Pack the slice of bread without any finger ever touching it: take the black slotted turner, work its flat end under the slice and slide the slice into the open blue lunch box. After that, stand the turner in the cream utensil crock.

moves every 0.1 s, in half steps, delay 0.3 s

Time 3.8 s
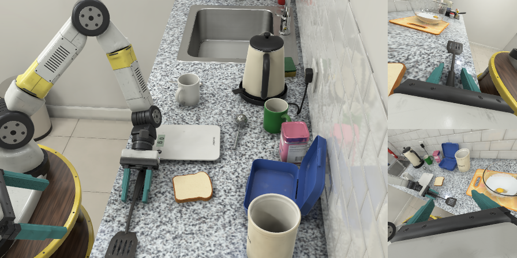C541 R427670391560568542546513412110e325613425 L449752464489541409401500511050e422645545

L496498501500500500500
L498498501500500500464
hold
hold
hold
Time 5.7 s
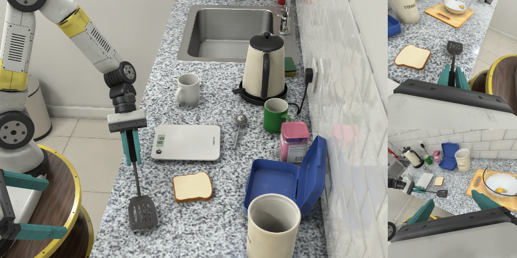C541 R427670391560568542546513412110e325613425 L449733486517568428403500477019e387619532

L493454561523468511500
L493458559521468512500
L492462558519466513500
L493470555520466514500
L493478549518468515500
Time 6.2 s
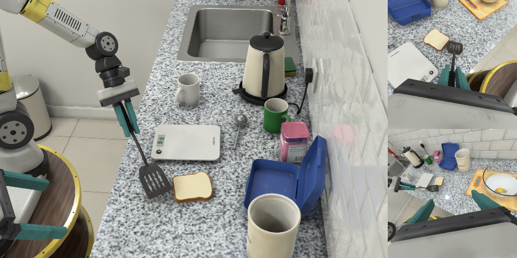C541 R428670391560568542546513412110e325613425 L448720504529584453415500448019e361612520

L495488535512476511500
L495494523507484508500
L497498510503492503500
hold
L498498501
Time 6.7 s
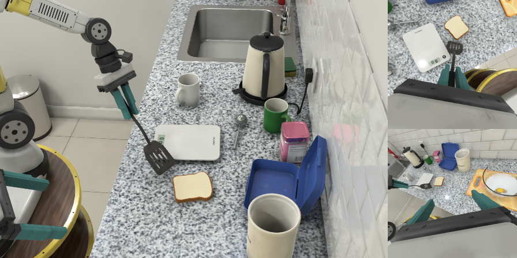C541 R428670391560568542546513412110e325613425 L447714517528592475432501427019e352611513

hold
L499498498501500502500
L508502491502500506500
L515506482505498509500
L520510478508498510500
L522510478506500506500
